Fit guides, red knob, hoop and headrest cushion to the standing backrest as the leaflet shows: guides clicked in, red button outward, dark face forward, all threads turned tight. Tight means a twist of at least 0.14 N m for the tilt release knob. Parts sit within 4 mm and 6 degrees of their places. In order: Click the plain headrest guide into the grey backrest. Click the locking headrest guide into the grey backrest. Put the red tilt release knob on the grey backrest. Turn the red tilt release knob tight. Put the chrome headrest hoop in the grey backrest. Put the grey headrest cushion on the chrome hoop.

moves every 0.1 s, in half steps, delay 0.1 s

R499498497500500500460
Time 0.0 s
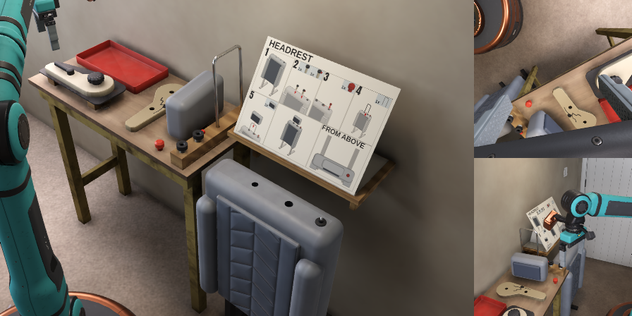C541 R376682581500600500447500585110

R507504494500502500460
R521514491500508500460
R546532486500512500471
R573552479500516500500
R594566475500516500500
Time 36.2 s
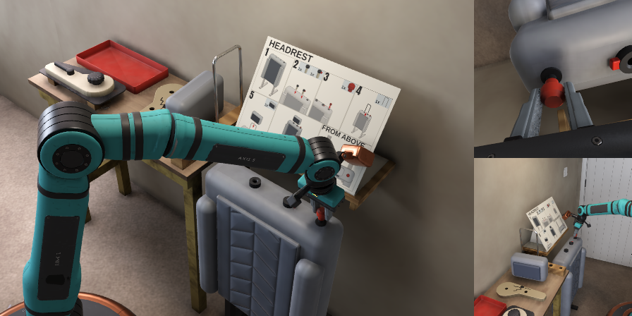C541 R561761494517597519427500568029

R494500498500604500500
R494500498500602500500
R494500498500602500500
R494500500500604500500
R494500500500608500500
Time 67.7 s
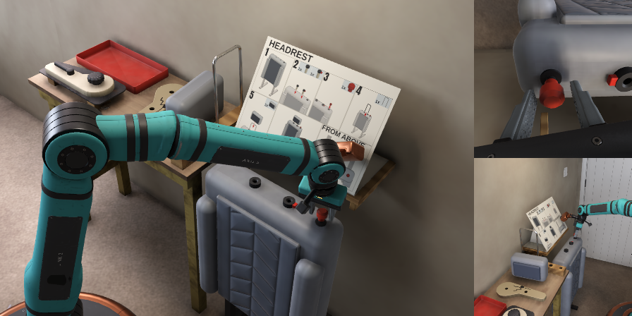C541 R560761494510597522407501538044

R497498501501376503500
R496498499499370502500
R496498499499366502500
R496498499499372502500
R496498499499394504500
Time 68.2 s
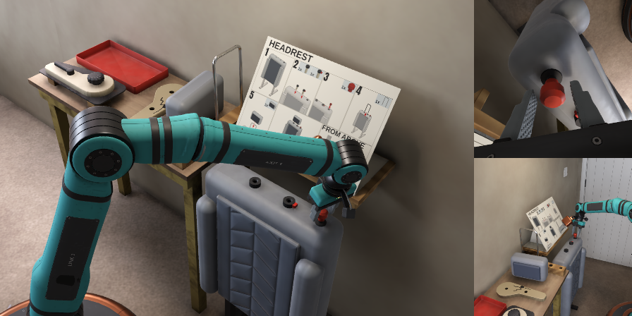C541 R560761494487597520418501443044

R498498499499422504500
R497496501499456502500
hold
hold
R498496499
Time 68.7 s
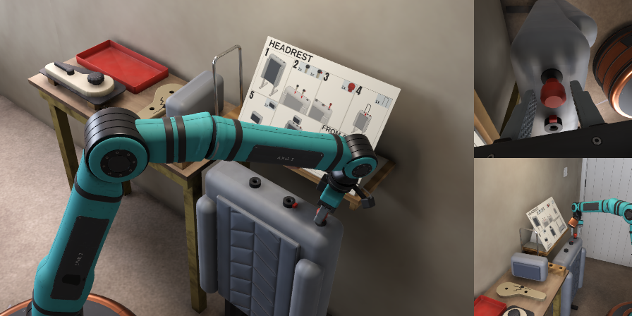C541 R560761494478597512452500412044

hold
hold
R497498501500500500480
hold
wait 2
R497496501500502500500
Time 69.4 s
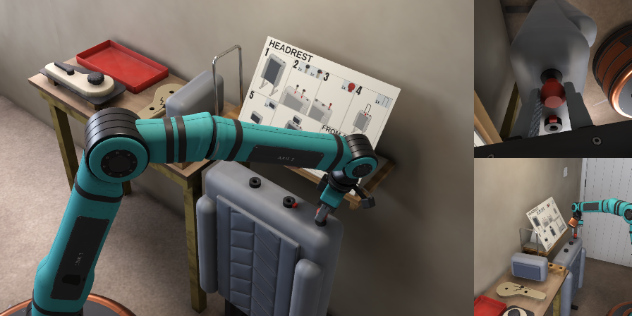C541 R560761494478597512452500412029

R497496501500518500494
R497496501498542499500
R497496501498578499500
R497498501500608500500
R497498501500626500500
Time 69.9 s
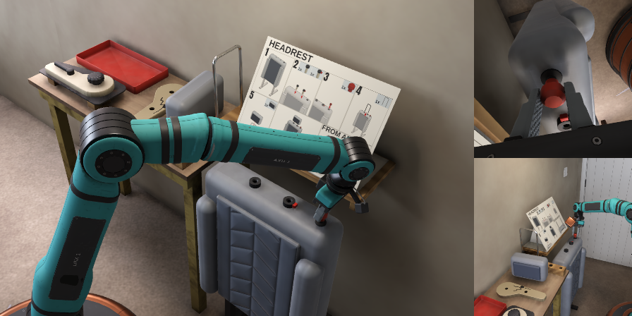C541 R560761494483597518427500432029

R498498499500630500500
R498498499500628500500
R498498499500624500500
R498498499500618500500
R498498499500614500500
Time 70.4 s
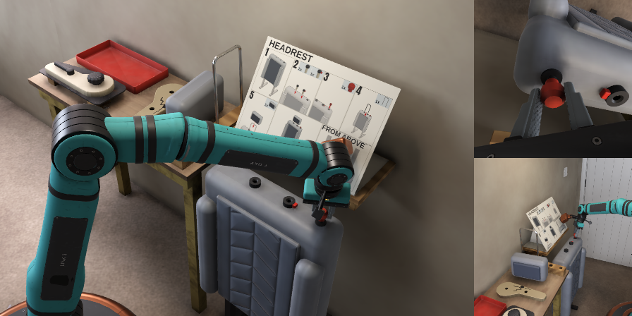C541 R561762494506597524403500525029

R496498499498610499500
R496498500498608499500
R496498500500606500500
R496496499500604500500
R496496499500604500500
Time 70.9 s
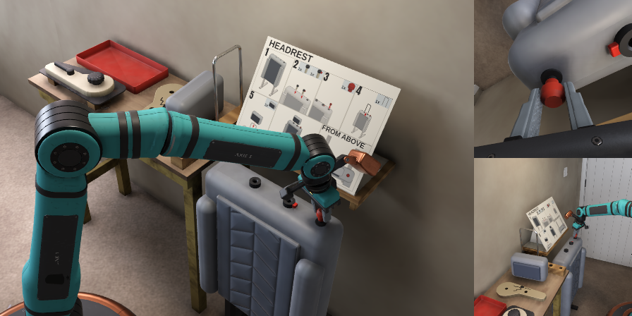C541 R561762494522597511455500589029

R496496500500604500500
R496496500498606499500
R496496500500606500500
R496496500500610500500
R496496500500614500500
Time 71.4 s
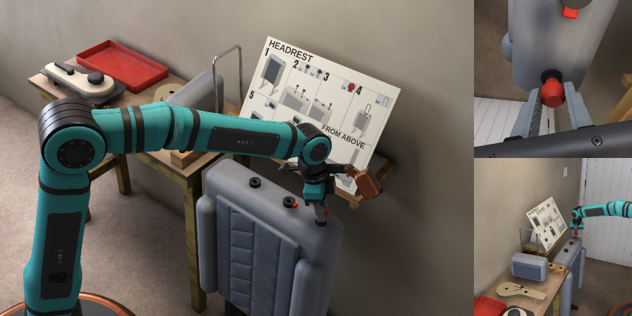C541 R561762494523597491535500594029

R494498500500620500500
R496496500501628498500
R496498500498632499500
R496498499500616500504
R496498499500590500500
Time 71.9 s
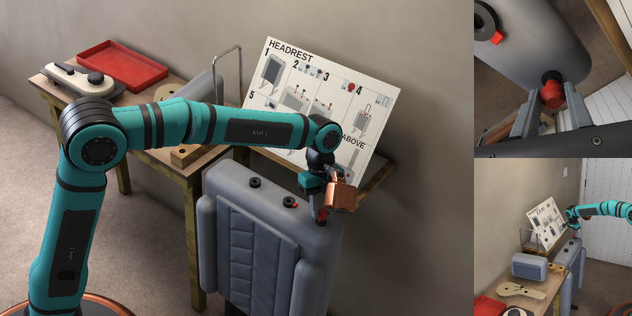C541 R560761494507597475597500526030

R497498497499554502500
hold
hold
R496498499500504500500
hold
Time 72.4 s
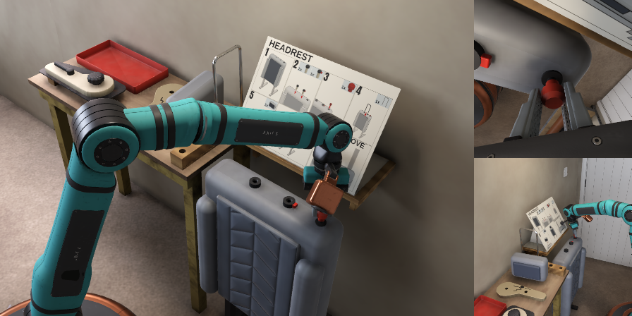C541 R560761494499597474600500495029

hold
hold
R497498497500502500517
hold
hold
hold
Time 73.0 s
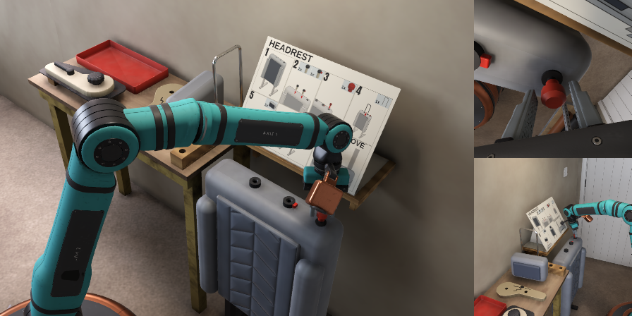C541 R560762494499597475600500494046

hold
hold
R496482505500494500500
R495464513502488501500
R486434529506472502500
R477416547509456504494
